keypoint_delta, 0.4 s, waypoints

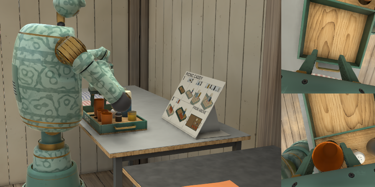R -220 442 2021, -13 94 32, 92 0 39, 57. L -206 411 2245, 6 98 -20, -94 -1 -35, 50. Base. Camera 556, 0 19 98, 100 0 0

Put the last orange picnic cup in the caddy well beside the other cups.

R500511501504500502496499498 L500500500500500500500500500 B500500500
